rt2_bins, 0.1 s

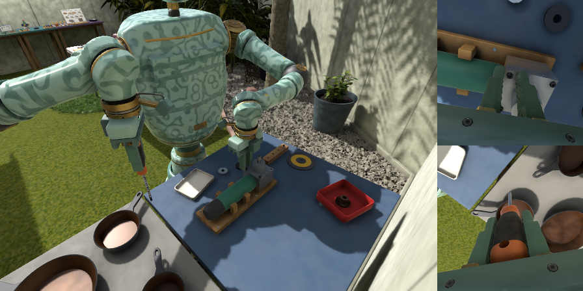R 399 -308 271, -1 -3 -100, 88 -47 1, 30. L 408 8 90, 0 0 -100, -11 99 0, 17. Base. Camera 830 -385 585, -67 46 -58, 60 80 -5

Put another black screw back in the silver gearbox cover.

0 128 128 128 128 128 128 255 128 129 135 128 128 128 215 128 128 128
